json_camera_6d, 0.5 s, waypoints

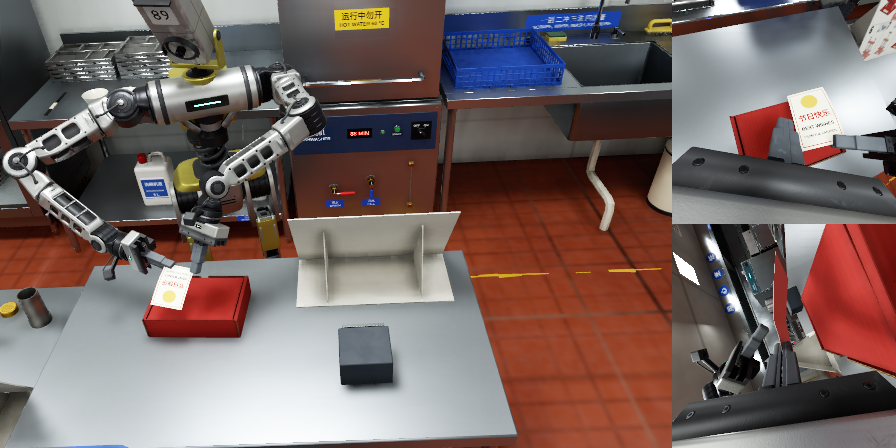R -422 104 1390, 91 32 -28, 0 67 74, 0. L -340 107 1327, -25 96 16, -86 -29 42, 0. Base. Camera 1867, -5 -79 -61
{"right": {"position": [-0.422, 0.104, 1.390], "rotation": [-0.423, 0.673, -0.608, -0.003, 0.669, 0.743], "gripper": 0.000}, "left": {"position": [-0.340, 0.107, 1.327], "rotation": [-0.451, 0.029, -0.892, -0.857, -0.294, 0.424], "gripper": 0.000}, "base": [0.000, 0.000, 0.000]}

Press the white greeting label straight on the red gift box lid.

{"right": {"position": [-0.412, 0.114, 1.427], "rotation": [-0.348, 0.695, -0.629, -0.013, 0.668, 0.744], "gripper": 0.000}, "left": {"position": [-0.362, 0.118, 1.354], "rotation": [-0.524, -0.040, -0.851, -0.791, -0.346, 0.504], "gripper": 0.000}, "base": [0.000, 0.000, 0.000]}
